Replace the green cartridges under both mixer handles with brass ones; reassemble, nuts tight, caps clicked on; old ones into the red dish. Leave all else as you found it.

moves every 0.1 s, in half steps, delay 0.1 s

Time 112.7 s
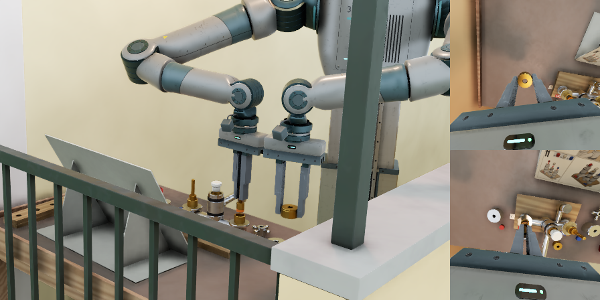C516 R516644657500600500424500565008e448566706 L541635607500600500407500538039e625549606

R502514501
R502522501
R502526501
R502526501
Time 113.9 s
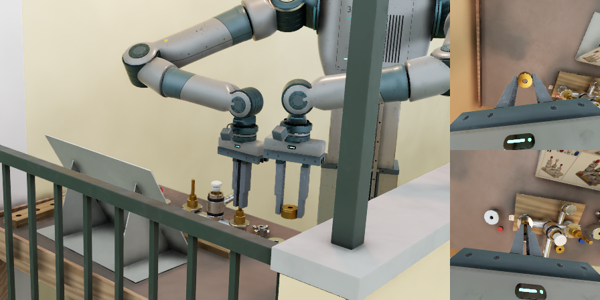C516 R516650657500600500424500565008e449568707 L541635607500600500407500538039e625549606

R502498501500500500515
hold
hold
R502498501
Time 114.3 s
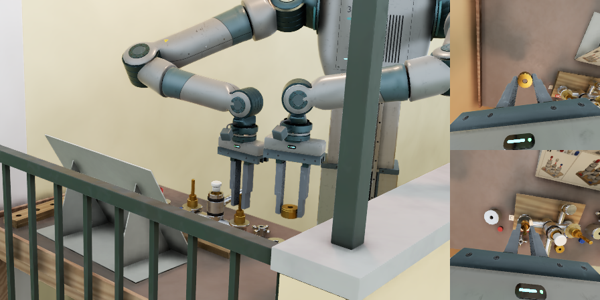C516 R516650657500600500424500565023e449568707 L541635607500600500407500538039e625549606

R502496501
R502486501
R502470501
R502442501500498500500
R499420496500492500534
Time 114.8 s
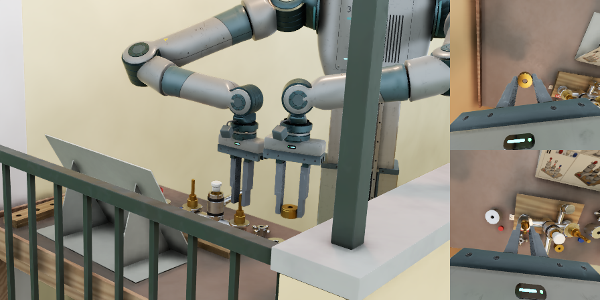C516 R516647657500600500424500565023e449567707 L541635607500600500407500538039e625549606

R484414479500484500500
R468426457501476502500
R454454436501470502500
R447478427500468500500
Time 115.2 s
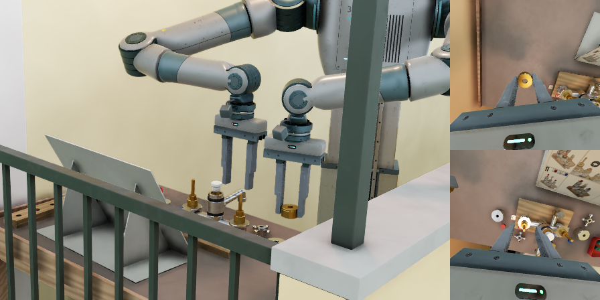C516 R512634652500600500418500557057e447561705 L541635607500600500407500538039e625549606

R454494436500466500500
R467498455500468500500
R483498476498478501500
hold
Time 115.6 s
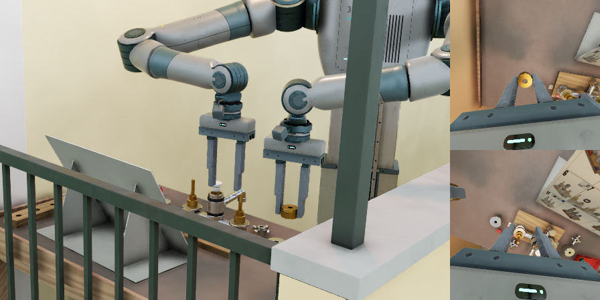C516 R504633642500600500408500540057e446558703 L541635607500600500407500538039e625549606

hold
hold
hold
B499500499
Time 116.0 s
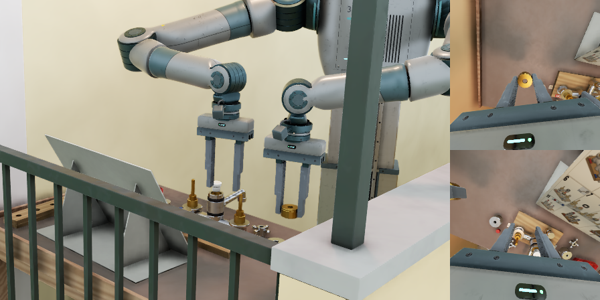C516 R504633641500600499407501538057e446557703 L541635607500600500407500538039e625549606

B494502491
B483506475
B471511457
B461514444
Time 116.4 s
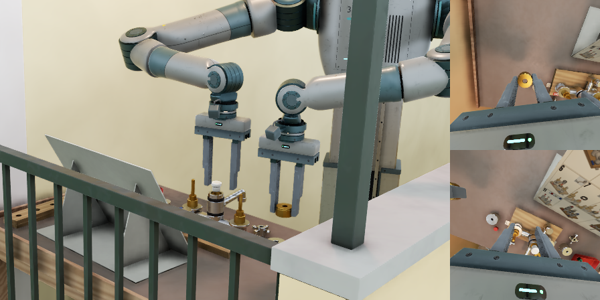C516 R502633646500600500409500541057e447557711 L539636611500600501409499541039e623549608

B456516436
B456516435
B460515439
B467513450
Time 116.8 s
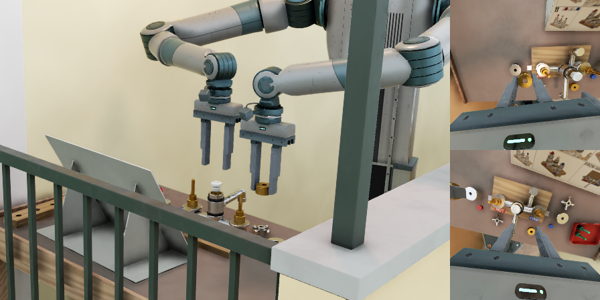C516 R499632689500600499419501558057e456557756 L528634647500600500419500558039e610548623

B477509465
B489504483
hold
hold
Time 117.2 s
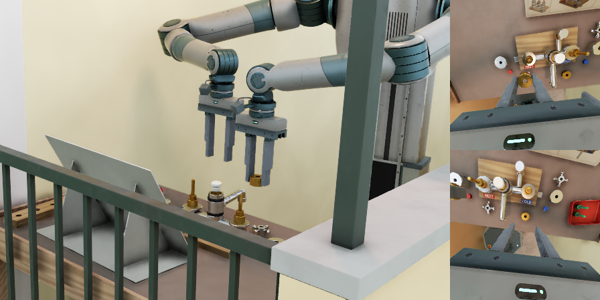C516 R501632705500600499424501565057e465557781 L526635661500600500424500565039e604549633

hold
hold
hold
hold
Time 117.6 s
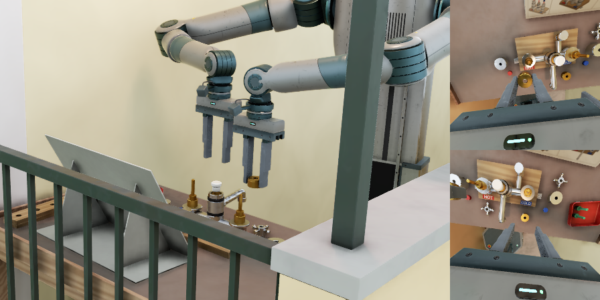C516 R500633704500600499424501565057e465557781 L525636660500600500424500565039e604549633

hold
hold
hold
hold
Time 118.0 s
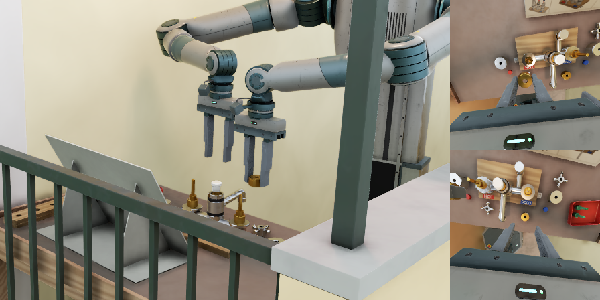C516 R500633704500600499424501565057e465557781 L525635660500600500424500565039e604549633

hold
R505508503
R502524501
R502552501
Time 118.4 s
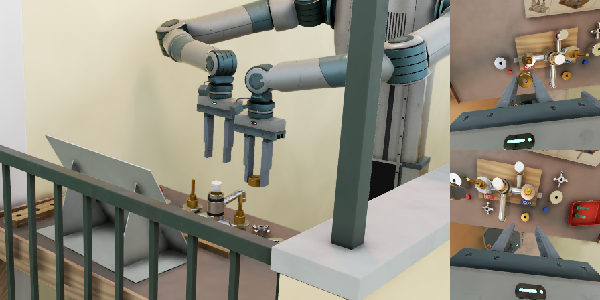C516 R500633704500600499424501565057e465557781 L525635660500600500424500565039e604549633

R502576501
R504596501
R505608503
R503608503501500502500
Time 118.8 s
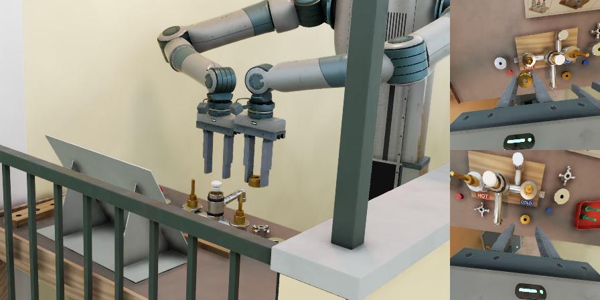C516 R501647704500600500424501565057e467562781 L525635660500600500424500565039e604549633

R502600501
R502576501
R502552501
R502526501
